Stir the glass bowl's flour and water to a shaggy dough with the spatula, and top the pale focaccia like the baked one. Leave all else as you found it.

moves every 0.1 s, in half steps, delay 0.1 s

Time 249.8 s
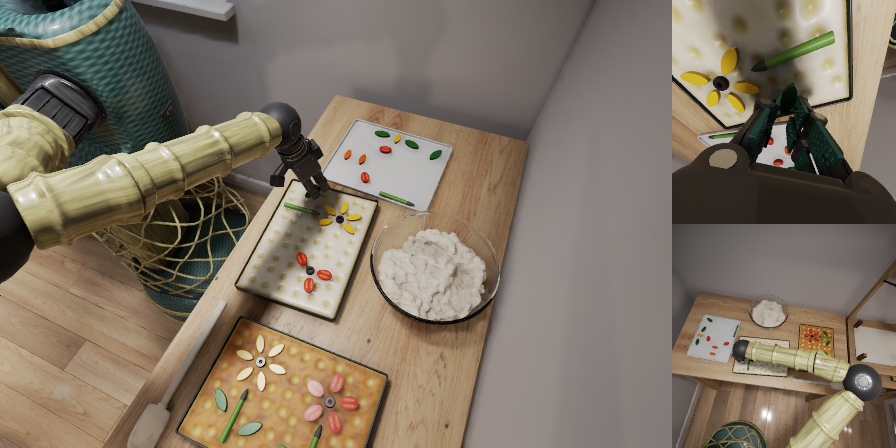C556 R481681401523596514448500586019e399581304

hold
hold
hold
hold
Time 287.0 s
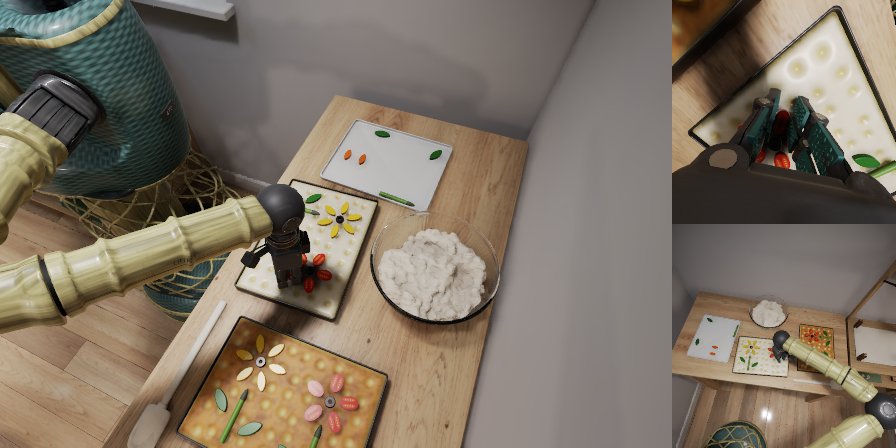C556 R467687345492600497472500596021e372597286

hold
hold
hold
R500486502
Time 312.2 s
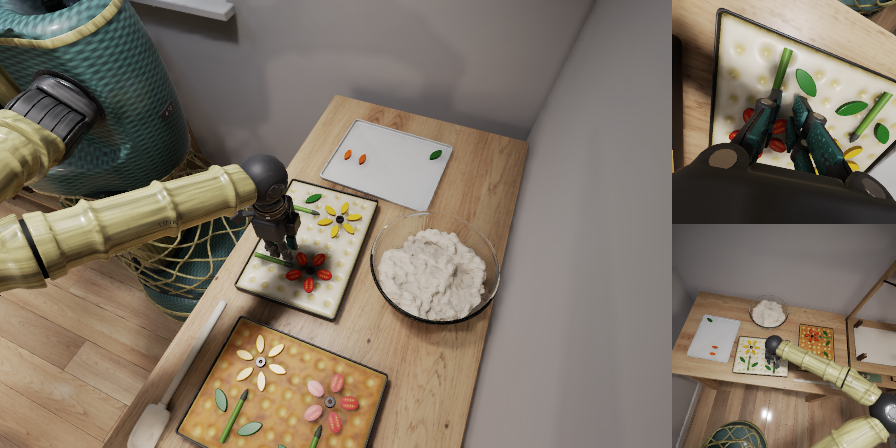C556 R469680362499600500527500596018e382581296

R599496579500476502500e621478567
R599498579500476502500e615488569
R599498579500474500500e609496571
R599498581502476500500e601502571
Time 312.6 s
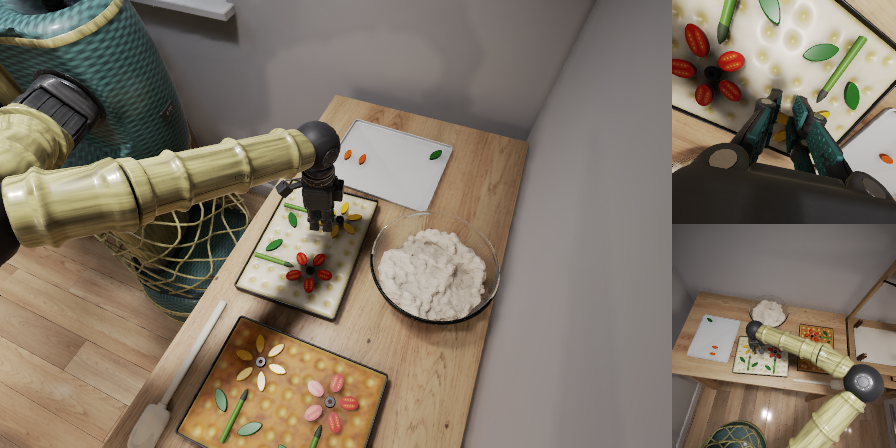C556 R488679377497600500511501599018e402577308

R599498579502476500500e599508575
R601498579500474500500e595514579
R601500579500476500500e591520581
R599500579500476500500e587522585
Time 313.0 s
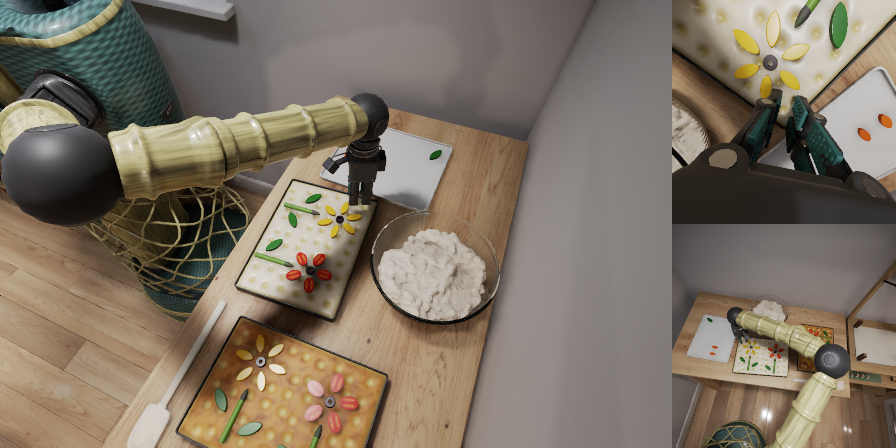C556 R510679394495600499491500600018e424579325

R599500577500476500500e583528587
R599500577500476500500e579532591
R601504579500474500500e577540597
R601506579498474500500e573544603
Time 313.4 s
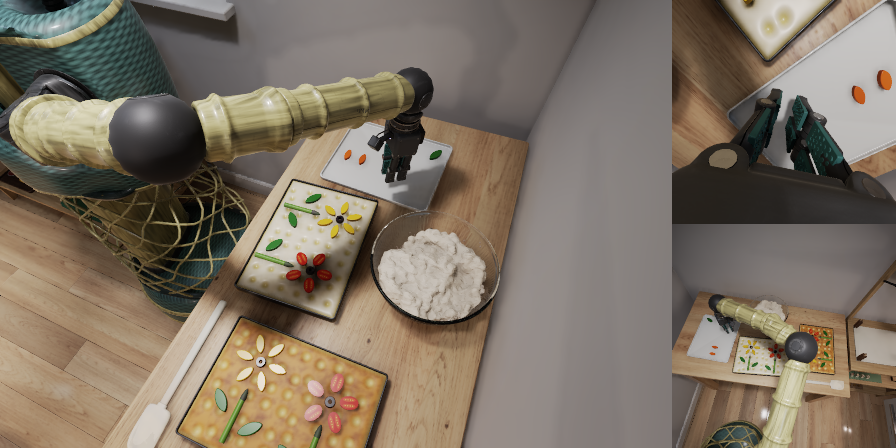C556 R531679412493600499473500596018e443585345

R601510577498476500500e569550609
R599512575498476500500e563554615
R593516571498476500500e555560617
R587514567498478498500e549562617
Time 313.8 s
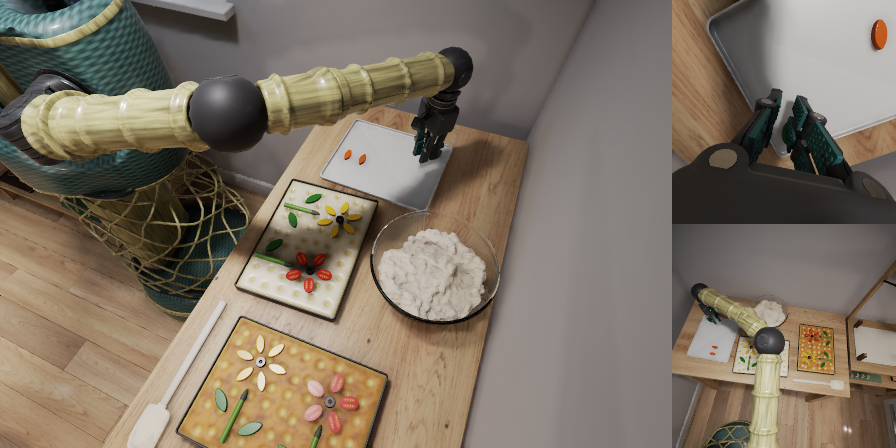C556 R556681431492600496453499588018e461600376

R569512551498484498500
R546508534500490498500
R524502514500494498500
R510498502
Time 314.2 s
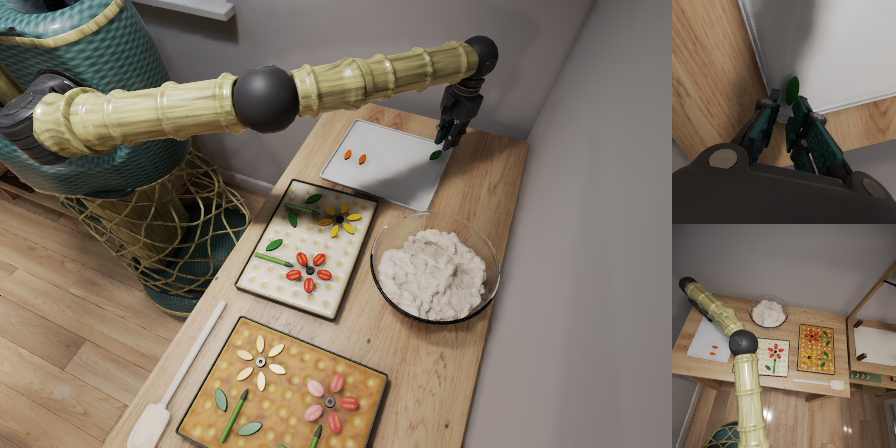C556 R568684442491600496444499583018e466609393

R502498498
R500500498
hold
hold
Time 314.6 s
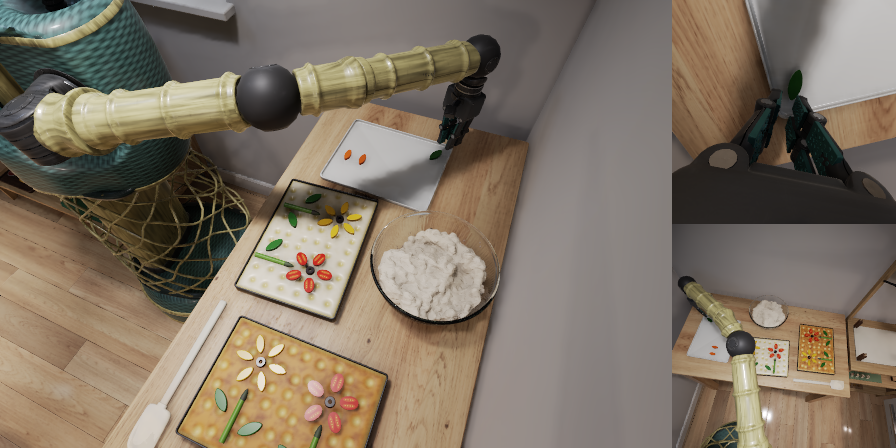C556 R569684442492600495443500582018e466609393

hold
hold
hold
R488504494500498500511
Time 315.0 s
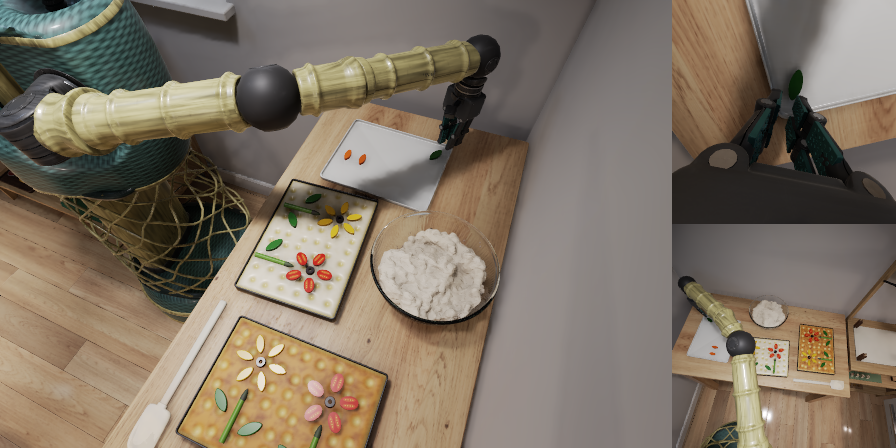C556 R569684442492600495443500582018e466609393

R472508486500496500500
R460512478500492500500
R456516478500490500500
R466524484
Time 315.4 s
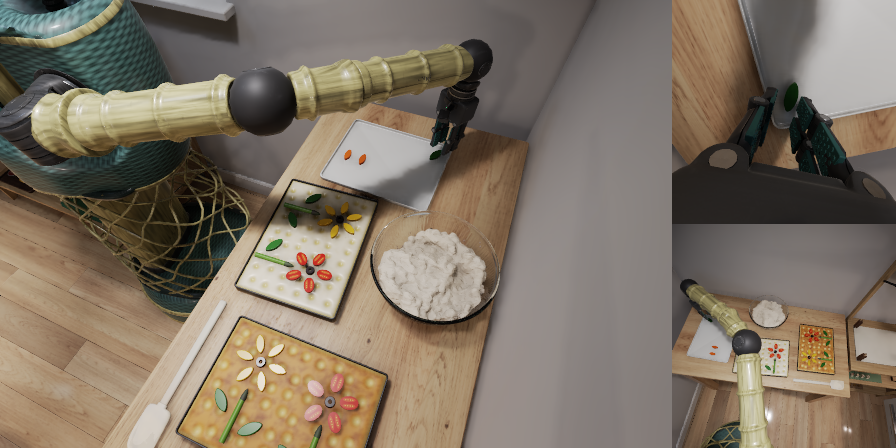C556 R563686438493600495440500580029e464604382

R480526492500498500500e496506474
R492528498
R498524500
R500514500
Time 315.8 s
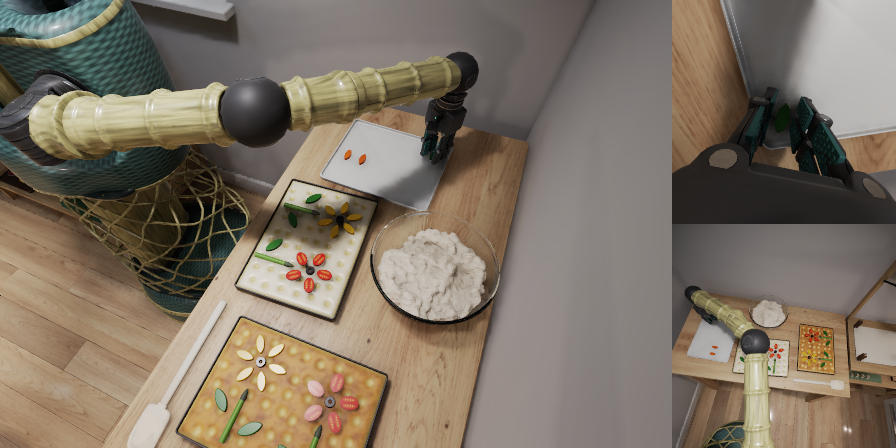C556 R559692437493600494438500579029e463606379

hold
hold
hold
R500502500500498500489
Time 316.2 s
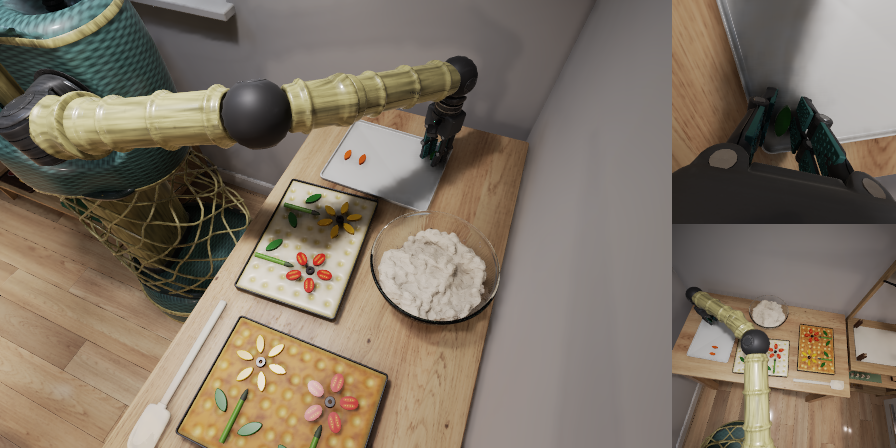C556 R559693437493600495438500579029e463606379

hold
hold
hold
R500500500
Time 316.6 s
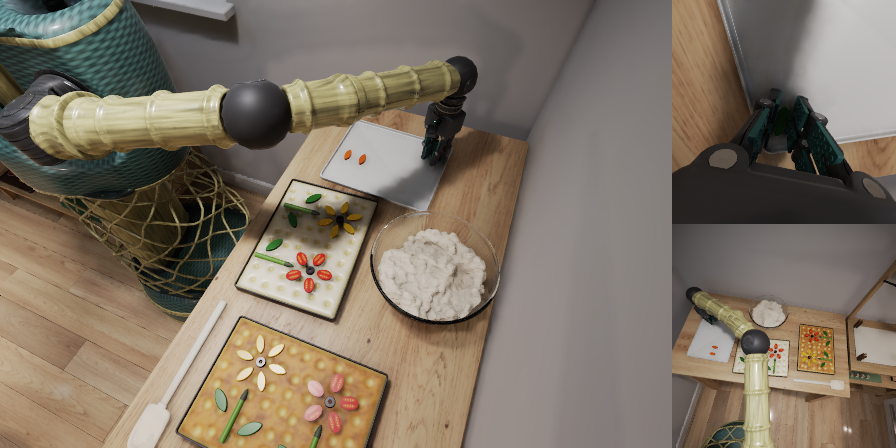C556 R559693437493600495438500578019e463606379

R500486500
R498466500
R484448488500496500500
R468440472500490500500e478458454
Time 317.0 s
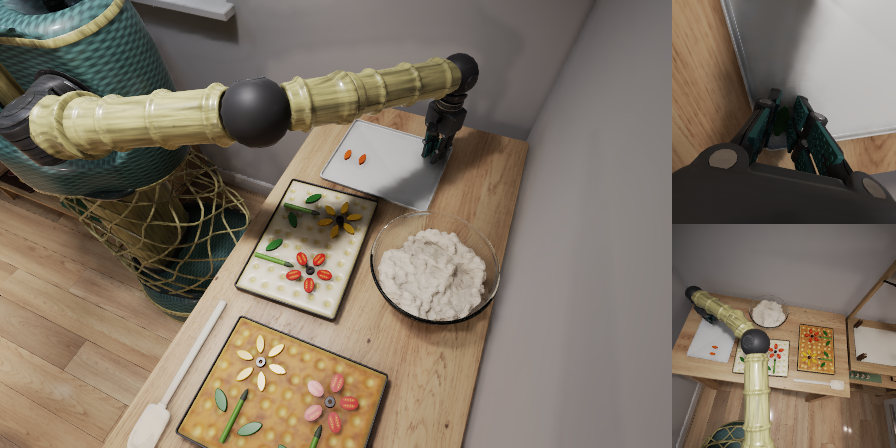C556 R559690437493600495438500578019e463604379

R443456449500482502500e465458422
R423478431500476502500e453458401
R413490421500474500500e443462391
R409492421500472500500e439468393
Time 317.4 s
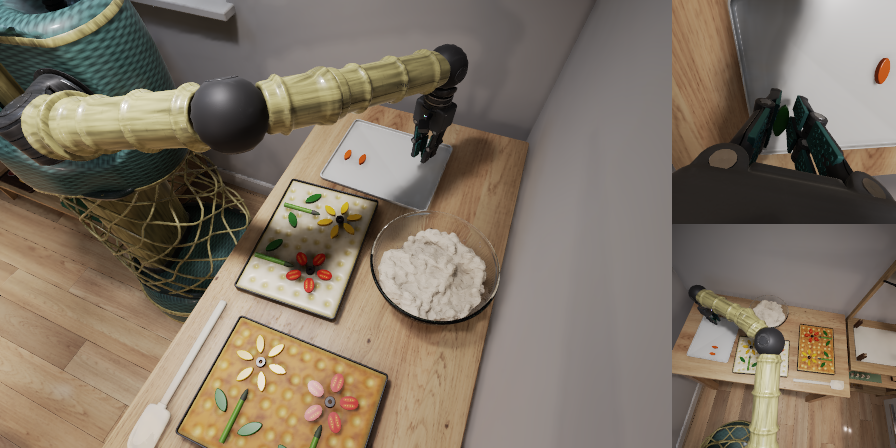C556 R545680424494600493427500568019e452592357

R409494421500472502500e437476397
R409496419500472502500e433482401
R407498419500472502500e429486405
R407498419498470502500e425490409
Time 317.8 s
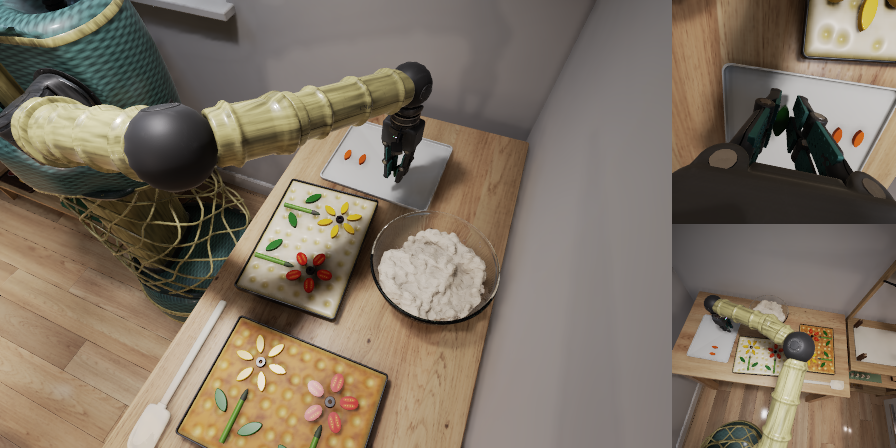C556 R525679407497600492414501551019e437587334

R409498421498470502500e423496413
R411500421500472504500e419500415
R411502421500472504500e415504417
R409502419500472502500e409508419
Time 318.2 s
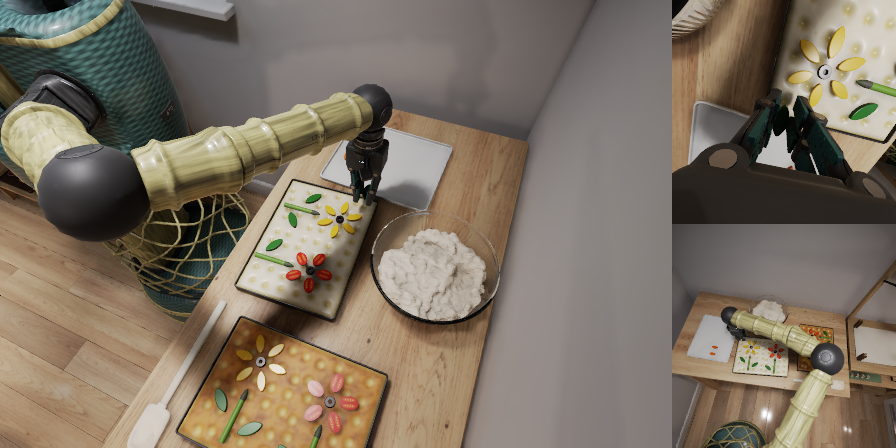C556 R508679392498600491406501533019e423586320

R407500421500472502500e403512421
R409500421498472502500e399518425
R409502421498472502500e395524429
R409504419500472502500e387530431
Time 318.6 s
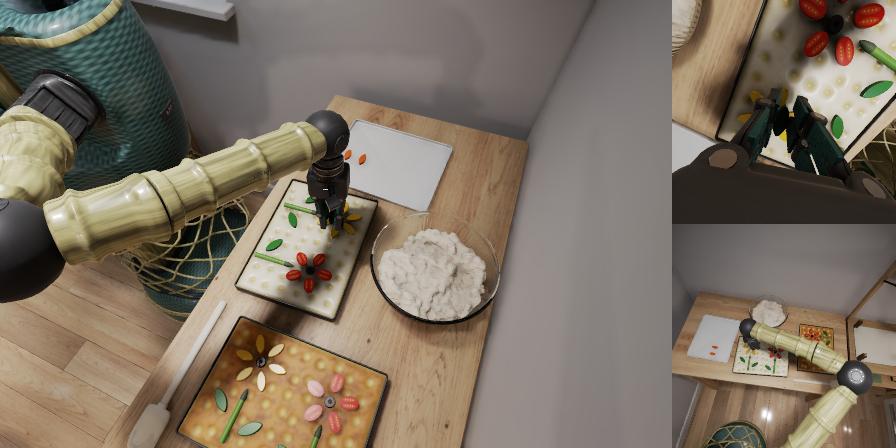C556 R486679372500600491400501510019e396591298

R409506419500472502500e385538437
R411510421498472502500e383544443
R415510427498474502500e387550451
R423508435500476502500
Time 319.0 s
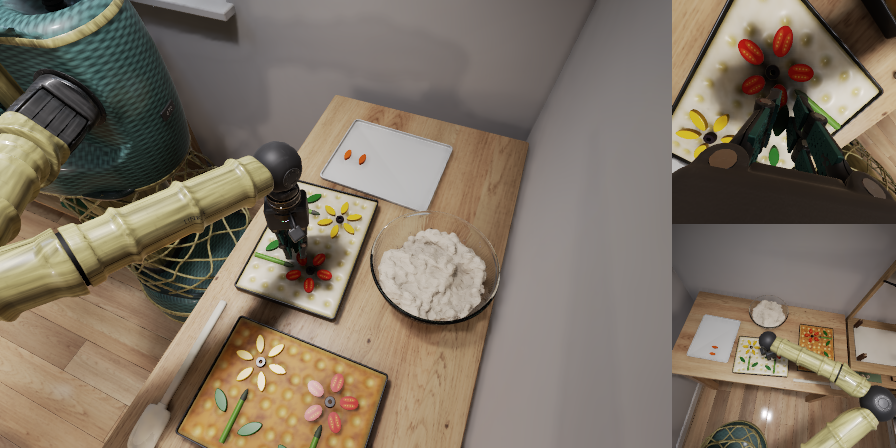C556 R468680356502600491400501491019e376597287

R441506449500480502500
R460504464498486502500
R478504480
hold
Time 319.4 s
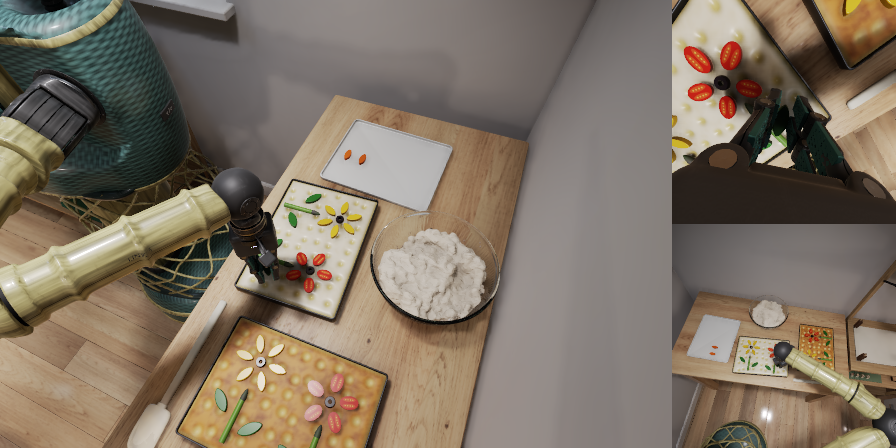C556 R455681345503600492403500476019e357606281

R500498500
hold
hold
hold
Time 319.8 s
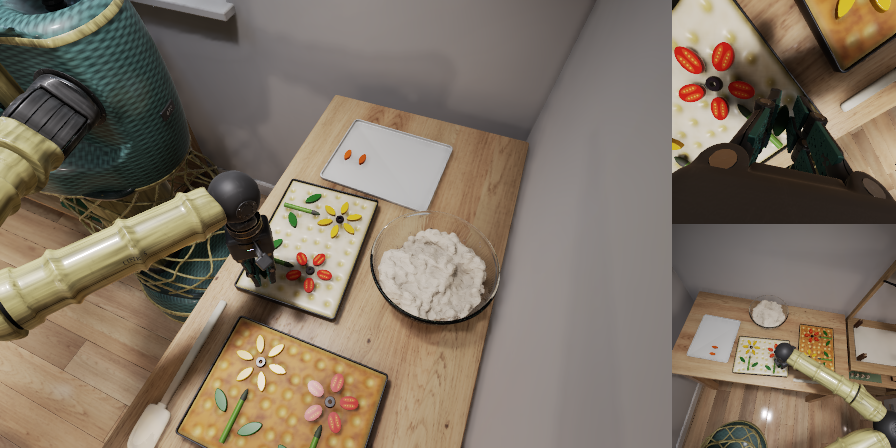C556 R454682344502600491403500476019e356607280

hold
hold
hold
R502510494
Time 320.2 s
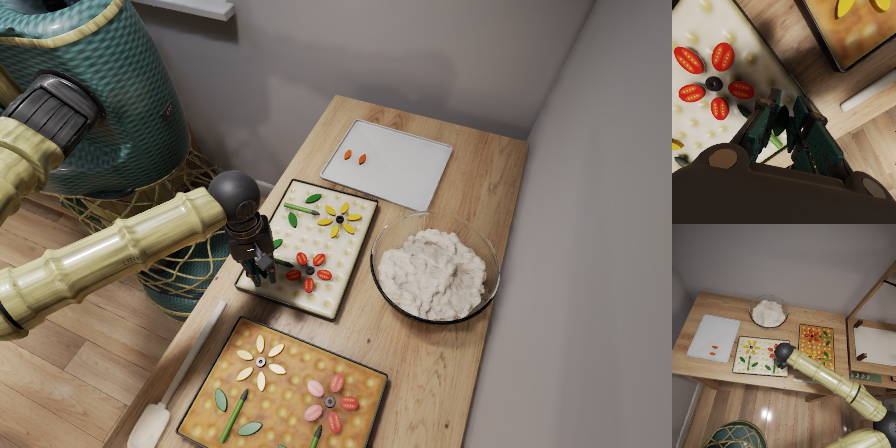C556 R454682344502600491403500476019e356607280

R504522488
R502526490
R500524496
R500516500
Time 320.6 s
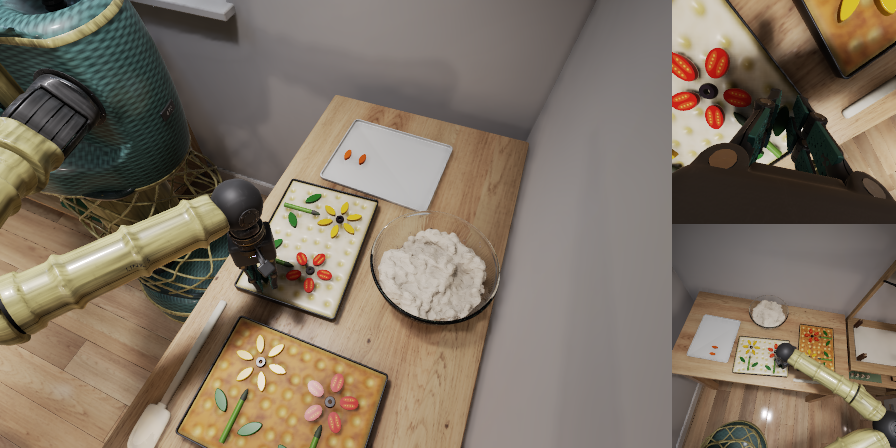C556 R455686342502600491403500476019e356608280

hold
hold
hold
hold
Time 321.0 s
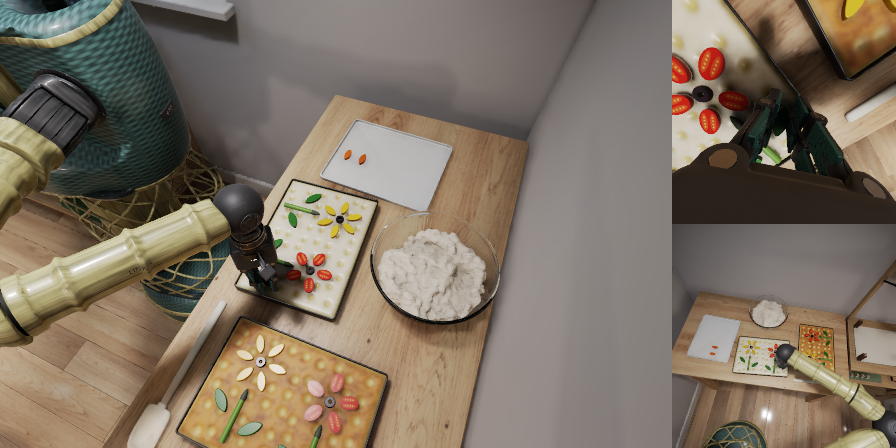C556 R455687342502600491403500476019e356609280

hold
hold
R500500502500500500506
hold
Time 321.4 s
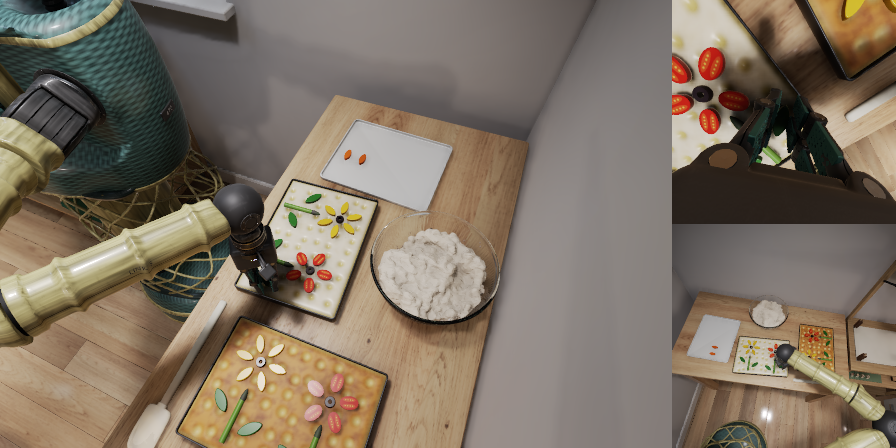C556 R455687342502600491403500476019e356609280

hold
hold
hold
R500490502
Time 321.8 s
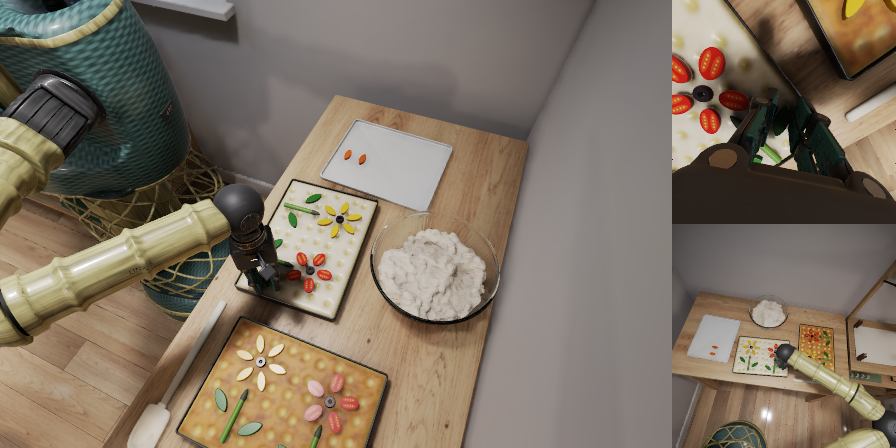C556 R455687342502600491403500476025e356609280

R500476502
R500460502
R498450500e490494500
R500454500e494498500
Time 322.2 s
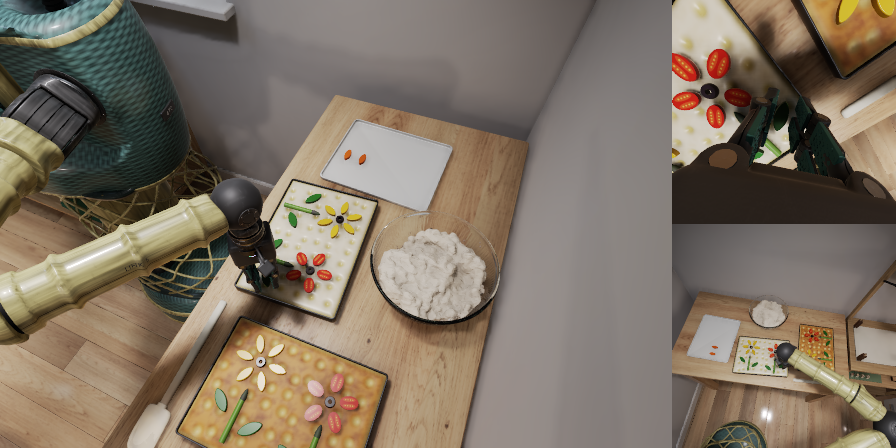C556 R455681342502600491403500475025e355607280

R500466500e496496500
R500482502500500500500e496494500
hold
hold
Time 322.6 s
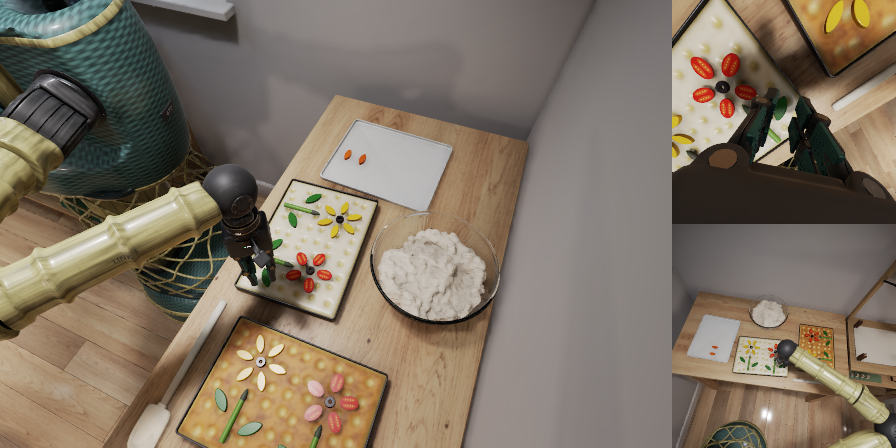C556 R455675342502600491403500475025e354606280

hold
hold
hold
R500498502
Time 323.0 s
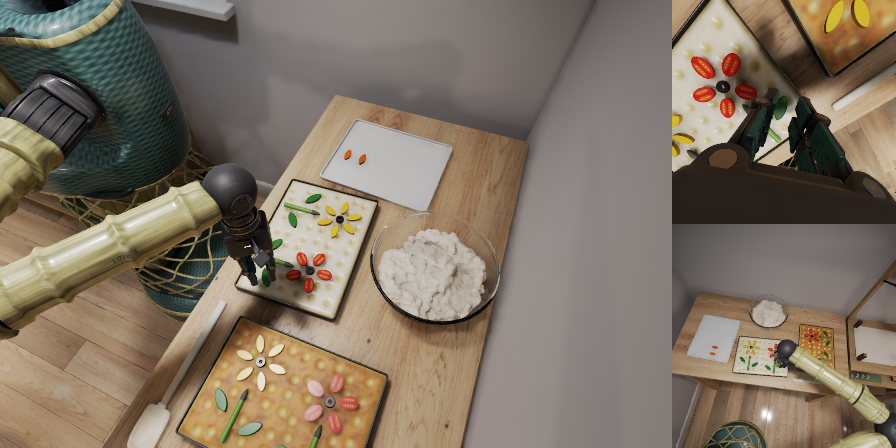C556 R455675342502600491403500475025e354606280

hold
hold
hold
R512486510500494500540
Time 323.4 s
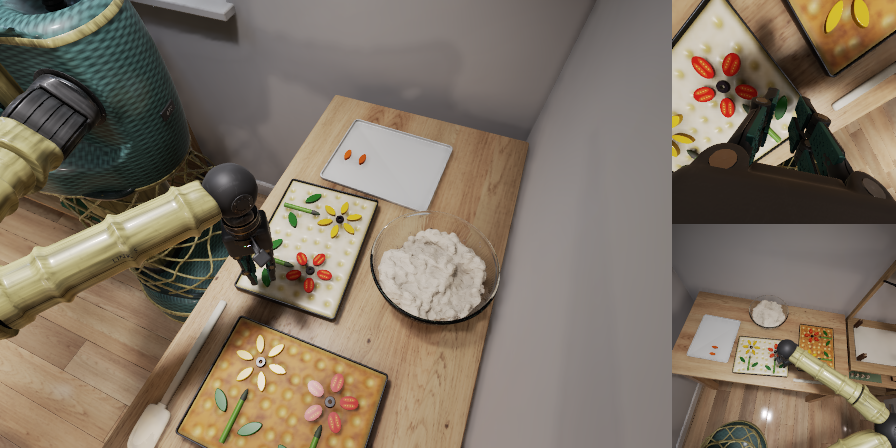C556 R455675342502600491403500475025e354606280

R526472520502486502540
R542454530502476502540
R552440537502468502540
R562430545504462502540
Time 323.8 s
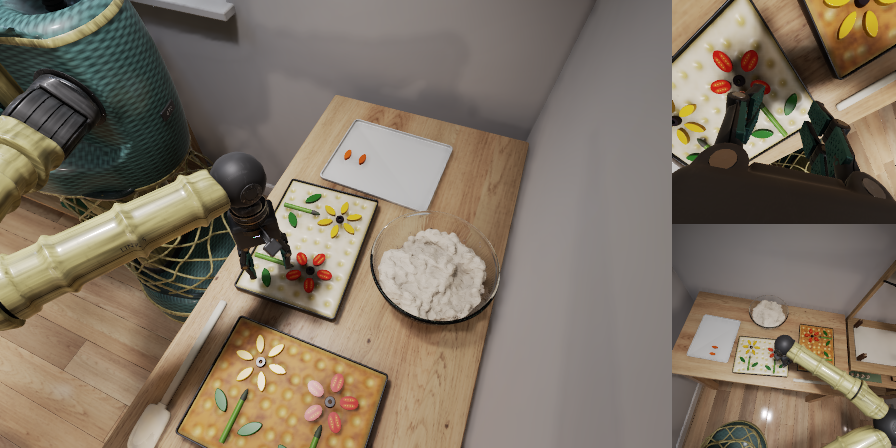C556 R462668347502600493407499462071e363598284

R569424549506458504533e570452531
R571422549504458504500e570456533
R569424547504460502500e568458537
R564428545504462502500
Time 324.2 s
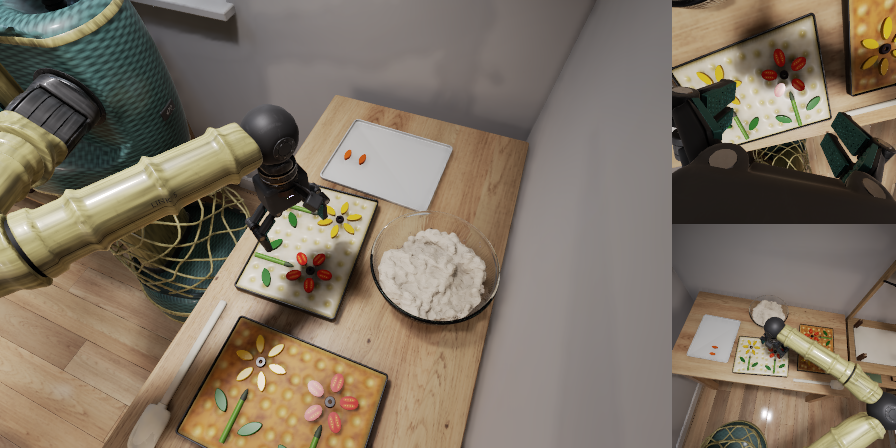C556 R477651357501600497423499436112e379587292

R554438539504466502500
R540454530504476500500
R528470520502484500500
R512486510
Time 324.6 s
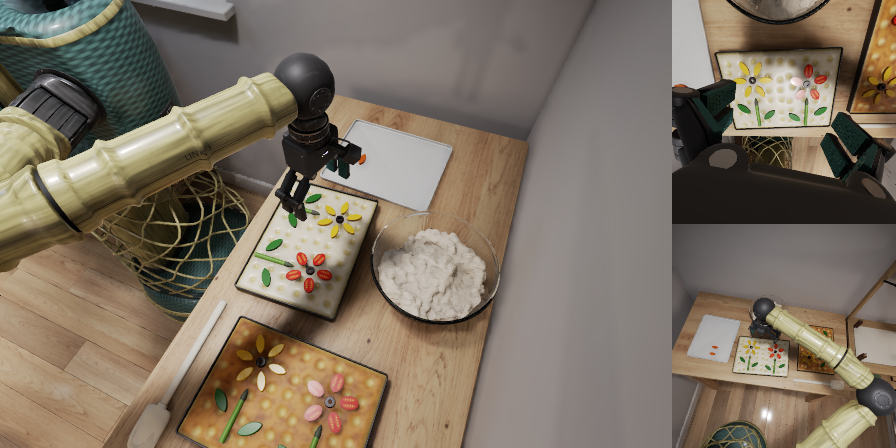C556 R488639365500600500440500420112e388581298

R504496504
hold
hold
hold
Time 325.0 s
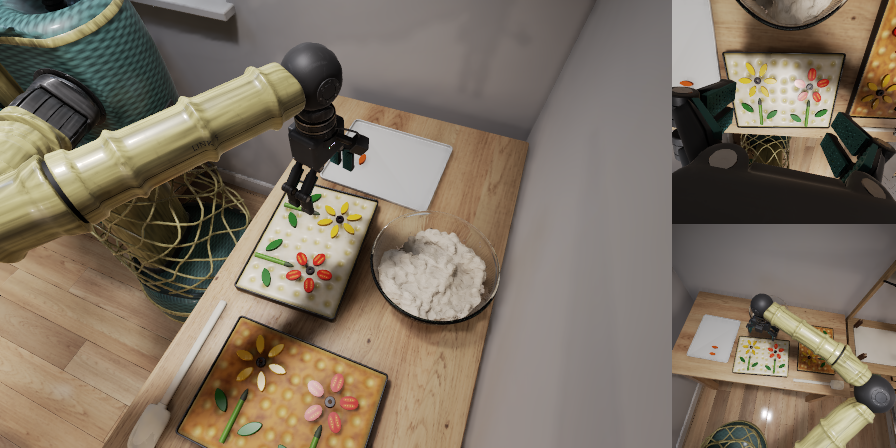C556 R489638365500600500441500419112e389581299

hold
hold
hold
hold
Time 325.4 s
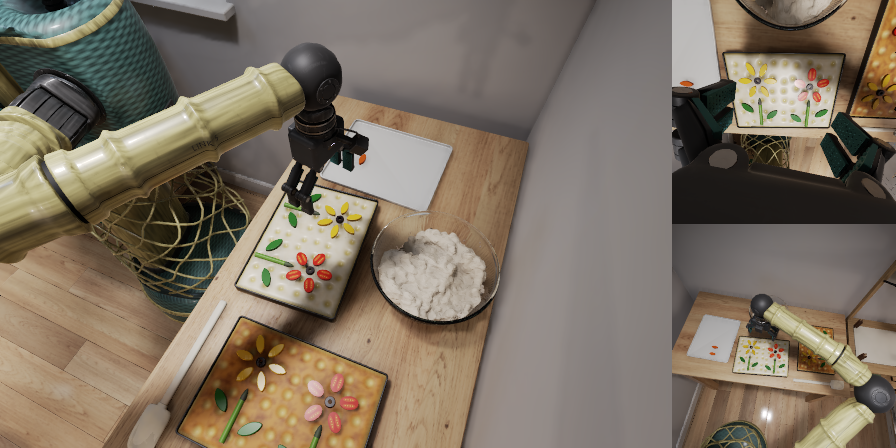C556 R489638365500600500441500419112e389581299

hold
hold
hold
hold
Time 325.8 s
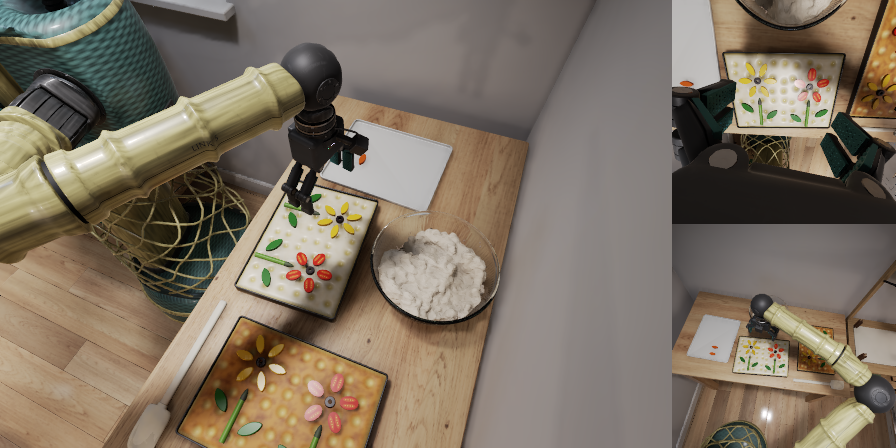C556 R489638365500600500441500419112e389581299

hold
hold
hold
hold
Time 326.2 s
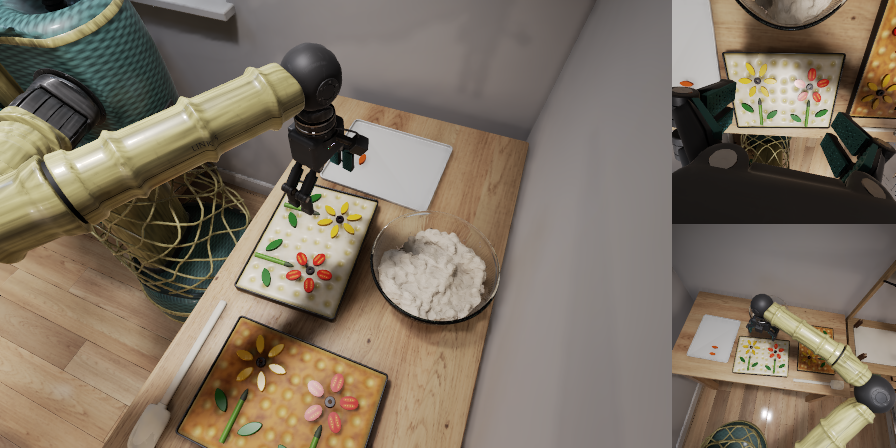C556 R489638365500600500441500419112e389581299

hold
hold
hold
hold
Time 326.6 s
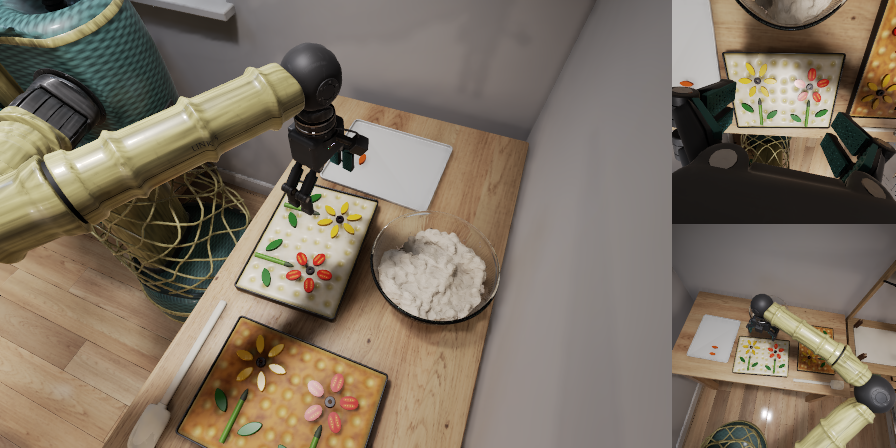C556 R489638365500600500441500419112e389581299

hold
hold
R488512492500506500460
R472526482498516498460
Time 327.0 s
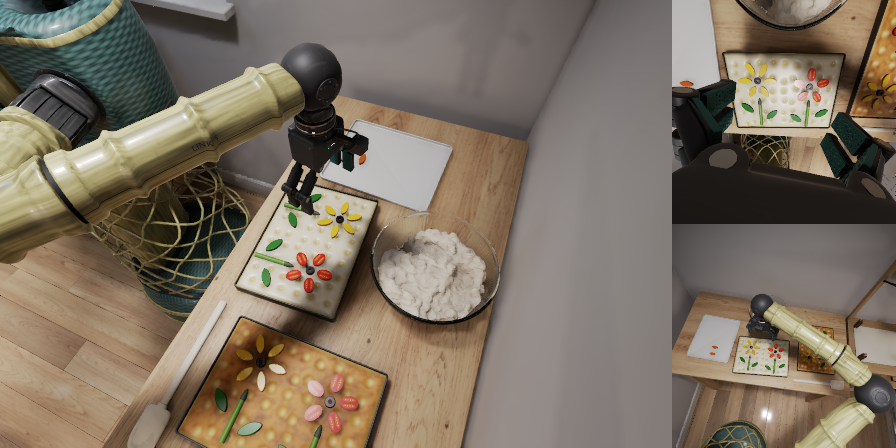C556 R488638365500600500441500419112e388581298

R454544468498528498460e454528468
R440560459496536498460e442540461
R429570453496542496460
R423574451494546496471
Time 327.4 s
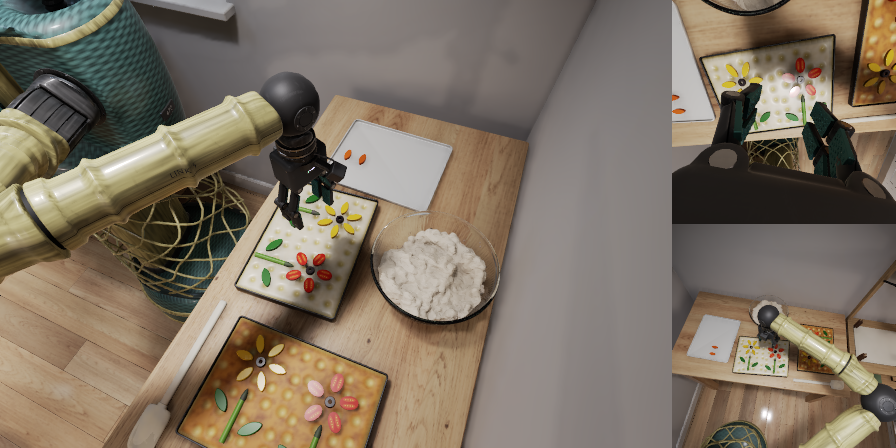C556 R477649357502600497424499435052e375589290

R421576449494548498500
R425576451496546498500e426560465
R438574459496538498500e438560471
R452570469496530498500
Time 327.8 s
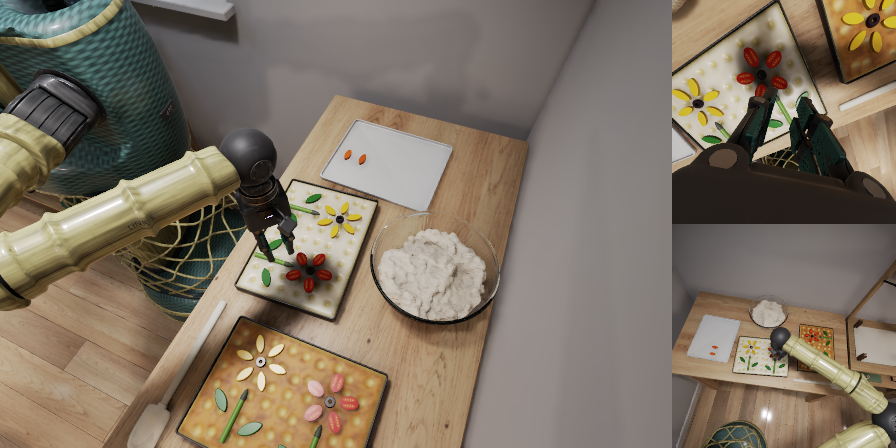C556 R463664348503600493408500462029e362598284

R474556484498516500500
R492542496
R500524502
hold
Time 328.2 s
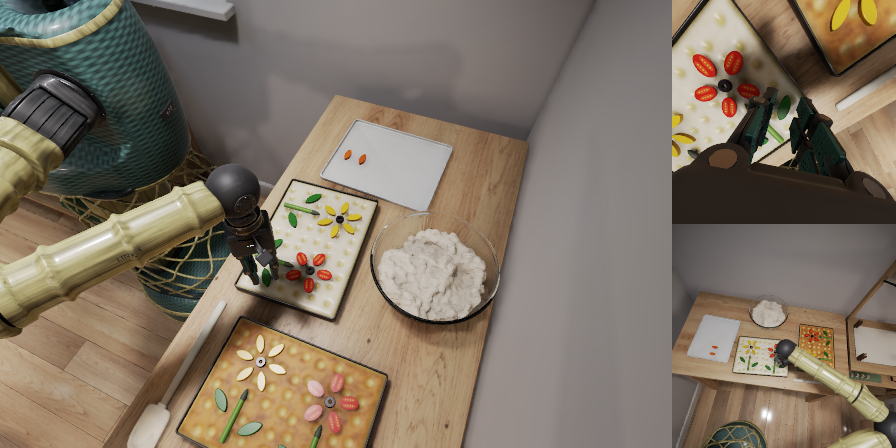C556 R456678343502600492403500475028e356606281

hold
hold
hold
hold
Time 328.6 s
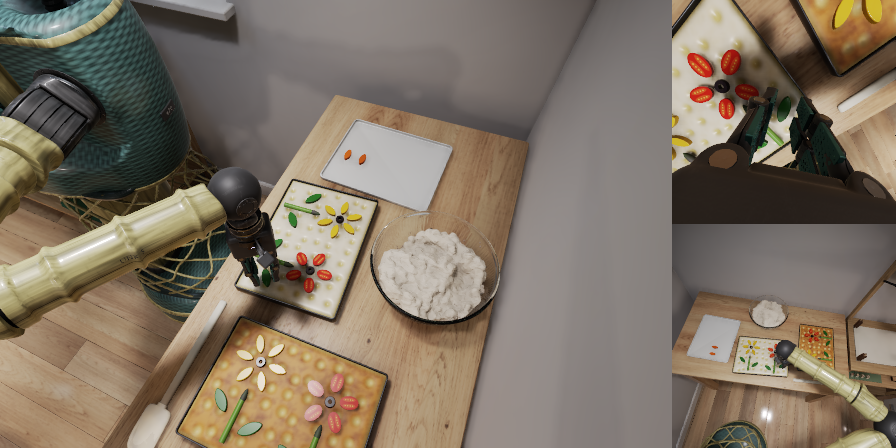C556 R456678343502600491403500475028e356606281

hold
hold
hold
hold
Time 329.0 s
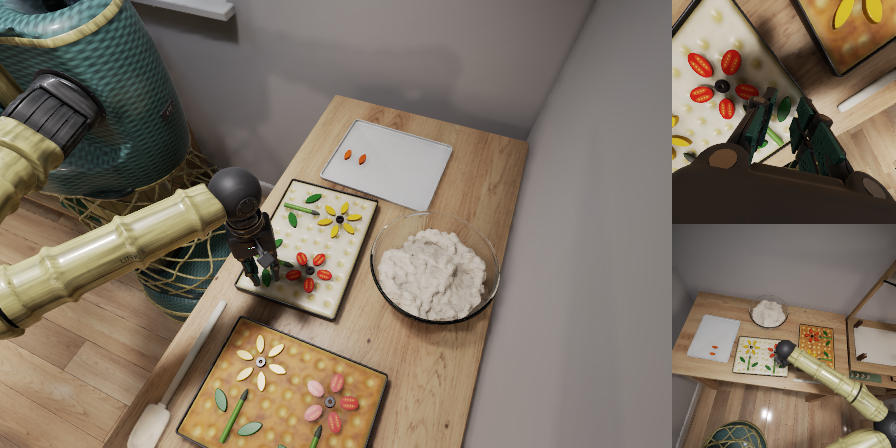C556 R456678343502600492403500475028e356606281

R500510498496502498500
R498522498494502498500
R498528498494500498500
R500530500
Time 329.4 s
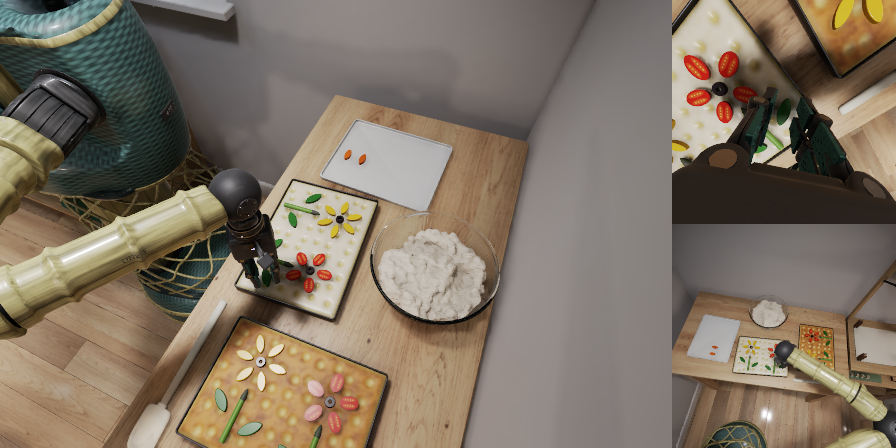C556 R456681343503599489403500476028e357606281

R500528500498500500500
R500522500
R500512502
hold
